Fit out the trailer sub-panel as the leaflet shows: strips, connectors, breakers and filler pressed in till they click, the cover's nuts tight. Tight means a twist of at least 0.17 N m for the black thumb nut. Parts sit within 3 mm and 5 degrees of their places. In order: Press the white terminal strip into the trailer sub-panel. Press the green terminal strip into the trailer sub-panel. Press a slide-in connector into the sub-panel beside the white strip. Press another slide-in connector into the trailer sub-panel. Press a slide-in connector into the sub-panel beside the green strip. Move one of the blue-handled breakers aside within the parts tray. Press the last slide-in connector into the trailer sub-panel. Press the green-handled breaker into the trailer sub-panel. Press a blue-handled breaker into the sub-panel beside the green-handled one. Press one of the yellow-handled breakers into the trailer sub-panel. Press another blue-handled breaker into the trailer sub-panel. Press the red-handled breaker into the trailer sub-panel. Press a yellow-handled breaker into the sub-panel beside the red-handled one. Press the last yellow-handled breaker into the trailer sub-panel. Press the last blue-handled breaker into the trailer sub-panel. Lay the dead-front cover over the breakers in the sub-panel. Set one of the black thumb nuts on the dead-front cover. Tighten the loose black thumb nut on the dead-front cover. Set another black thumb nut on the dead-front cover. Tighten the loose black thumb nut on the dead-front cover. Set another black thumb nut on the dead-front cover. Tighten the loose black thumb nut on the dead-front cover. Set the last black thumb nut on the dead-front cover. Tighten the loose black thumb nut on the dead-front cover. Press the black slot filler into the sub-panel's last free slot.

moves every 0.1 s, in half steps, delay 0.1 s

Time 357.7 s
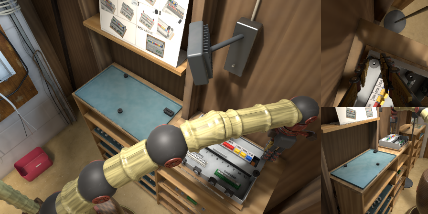C553 R603706350499600501471500404026e502634320

R497494496500592500500
R497494496500602500500
R497494496500604500500
R496494496500606500500
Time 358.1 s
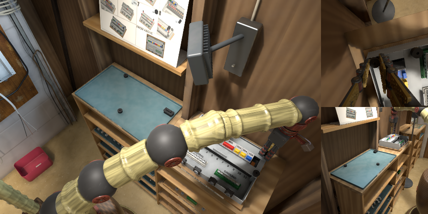C553 R603706350500600501412500452022e502634320

R496494496498606499500
R496494496498606499500
R496494496500606500500
R496494496500606500500
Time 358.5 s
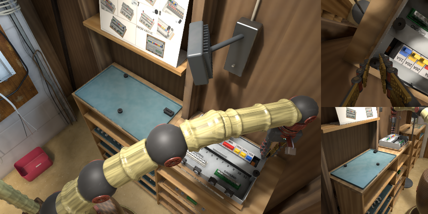C553 R603706350500600501404500529022e502634320

R495494497500604500500
R493494496499604502500
R493494496499606502500
R495494497500606500500
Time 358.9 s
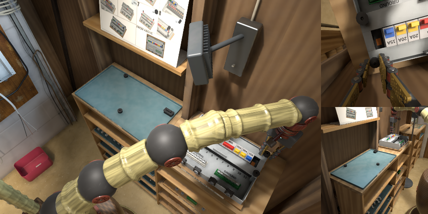C553 R603706350500600500452500588023e502634320

R494494499500606500500
R496494500500608500500
R498494499502608501500
R499494497502606501500
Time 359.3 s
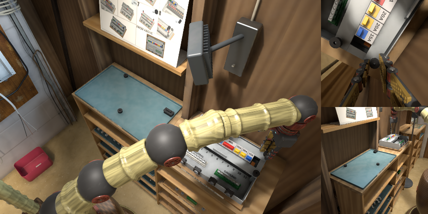C553 R603706350500600500519500598023e501634321

R497494496501600498500
R497496496499566497500
hold
hold
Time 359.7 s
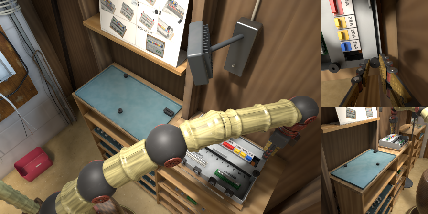C553 R603706350500600500569500572023e502634320

hold
R496496500500524500500
R496496500500548500500
R498496499500556500500
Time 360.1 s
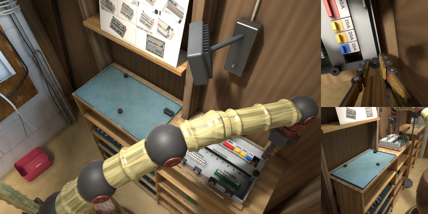C553 R603706350500600500580500559023e502634320

R498496499500554500500
R496496498500534500500
R497496496
hold
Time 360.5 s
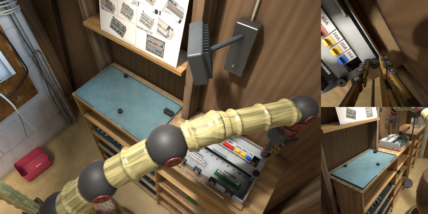C553 R603706350499600500592501538022e502635321

hold
R497496496500502500513
hold
hold
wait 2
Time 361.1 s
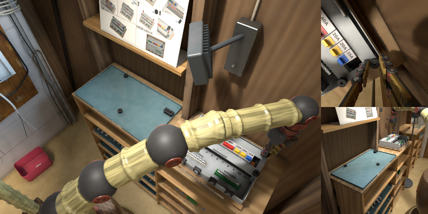C553 R603706350499600500593501537025e502635320

hold
hold
hold
R498494490
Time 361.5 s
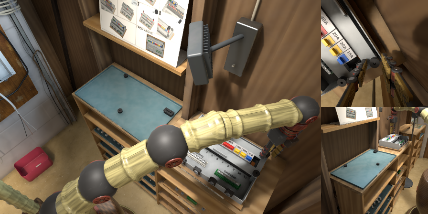C553 R603706350499600500593501537036e502635320

R505492478
R505486478504496496500
R496480496509492491500
R478472520513486487500
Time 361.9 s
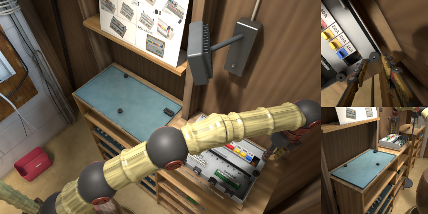C553 R604704347501600502592498539036e502634318

R458470544518480482500
R440472552519476480500
R422476552517474480500
R412480550516474481500
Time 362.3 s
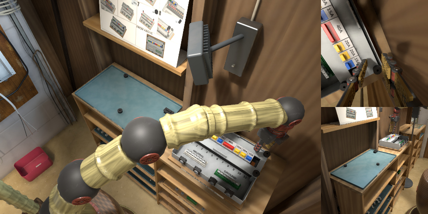C553 R595699356513598516584481551036e488620316

R404484548513474482500
R401486544511474483500
R400490543508476484500
R401490542506476483500
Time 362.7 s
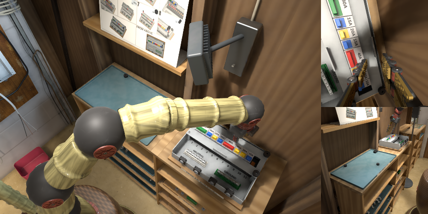C553 R575697367522593528569465564036e466606313

R400492543504476484500
R400492543503476486500
R401494544502476487500
R402496547500476487500
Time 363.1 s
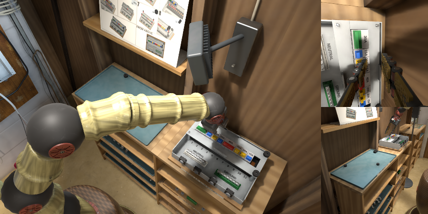C553 R553696376529589534551455573036e447599309

R403496550498478486500
R405498551498478486500
R407498551496478487500
R408500554495478488500
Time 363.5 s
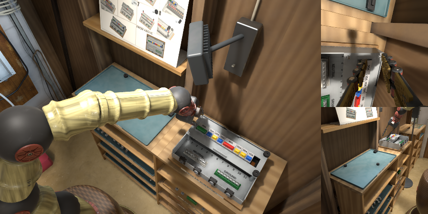C553 R533696388533586538533452581036e432596306

R410500558493478487500
R411502560493478487500
R412502563492478489500
R415504562492478489500
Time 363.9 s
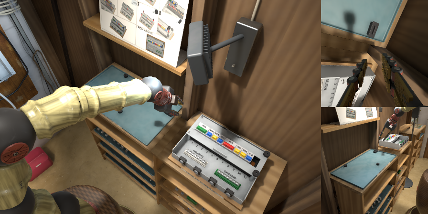C553 R514697401536585538515455588036e424595304

R417504566492478489500
R417506566489478490500
R418506568489478490500
R422506570489478490500
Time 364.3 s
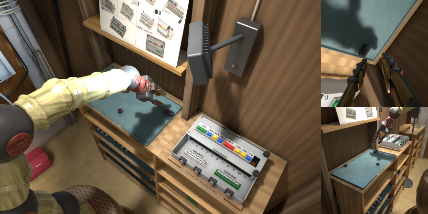C553 R496698416538585537496462592036e422595306

R424506571489478490500
R425506572489478490500
R425508572489478490500
R425508572488478492500
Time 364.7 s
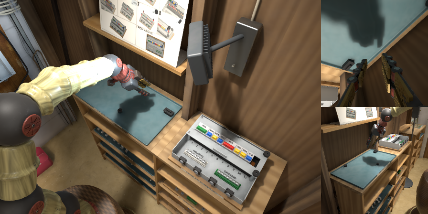C553 R479700432539585535479471593036e423597315

R426508575488478492500
R428508576488478492500
R429510574488478492500
R431508575488478492500
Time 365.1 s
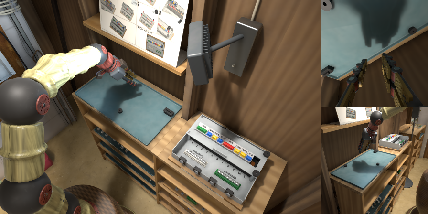C553 R461703451540586532460485590036e420602333

R433508576488478492500
R437510571490480493500
R443510563492482494500
R452508554492484494500
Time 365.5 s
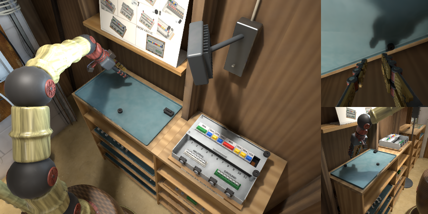C553 R449706466540586530448494585036e418606344

R464510545494486495500
R476510535496490498500
R488512523498494499500
R496508512
